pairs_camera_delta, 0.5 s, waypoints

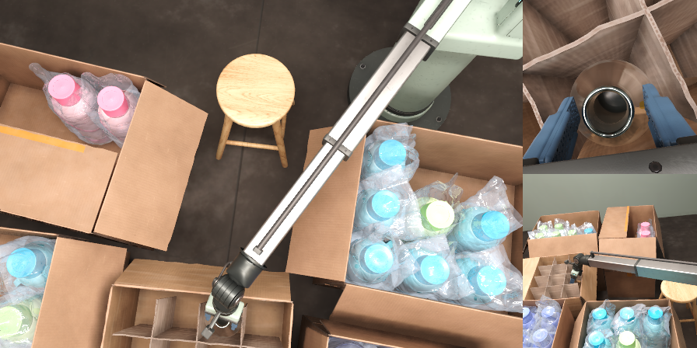R -114 419 1269, -14 59 80, -94 -33 7, 67. Camera 1955, 1 -24 -97

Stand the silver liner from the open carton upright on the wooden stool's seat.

position x=+0 y=+0 z=+1 grip=-31
